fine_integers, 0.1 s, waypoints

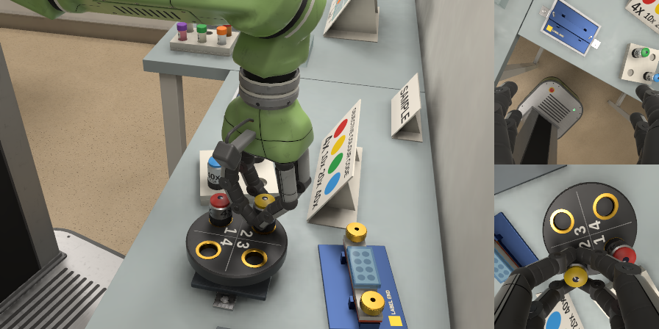R 624 -55 79, 0 0 -100, -100 0 0, 0, tips 19 -6 146, 18 5 147, -18 5 147, -18 -6 147. L 326 199 222, 22 0 -98, 69 -71 15, 126, tips 18 74 147, 18 -74 147, -18 -74 147, -18 74 147. Camera 827 -467 481, -39 70 -60, 87 49 2
62425,-5487,7897,-22158,22226,-41,0,1907,-588,14621,1842,530,14659,-1842,546,14664,-1842,-567,14680,32600,19938,22194,28156,11574,3071,12610,1841,7401,14657,1842,-7410,14652,-1842,-7410,14652,-1842,7409,14653

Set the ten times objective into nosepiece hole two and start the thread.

62482,-5600,7870,-12849,28654,-53,0,1863,328,14200,1842,-887,13953,-1842,-934,14010,-1842,890,13954,32622,19922,22158,28157,11572,3089,12610,1841,7402,14656,1842,-7410,14652,-1842,-7410,14652,-1842,7410,14652
